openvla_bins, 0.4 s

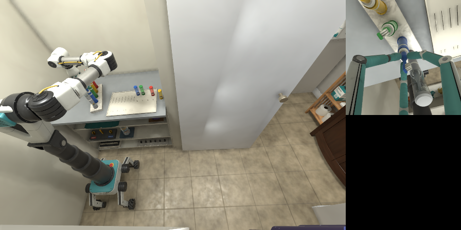R -693 -213 1232, 12 60 79, 69 52 -50, 13, tips 0 -11 199, 12 8 199, -10 7 199. Base. Camera 998, -9 -58 -81

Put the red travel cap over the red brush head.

128 128 128 128 128 128 40 128 122 128 133 130 128 122 130 128 128 128 128
